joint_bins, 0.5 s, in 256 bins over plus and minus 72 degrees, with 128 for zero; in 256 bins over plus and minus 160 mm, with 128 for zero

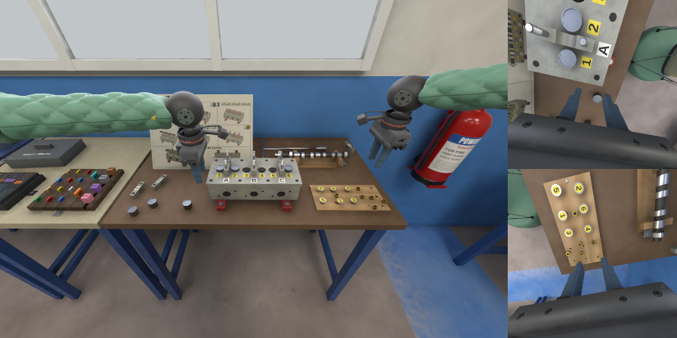R joints -40 120 35 119 106 -71 -47, 654 -393 151, 0 0 -100, 100 3 0, 32. L joints 100 51 -98 126 -86 86 -16, 613 167 127, 0 0 -100, -100 0 0, 40. Torso joints 562. Base. Head 0 39. Camera 147 -1 532, 77 0 -64, 0 -100 0

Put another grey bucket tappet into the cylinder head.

128 128 128 128 128 128 128 74 122 140 123 134 118 123 123 92 128 128 128 128 128 128
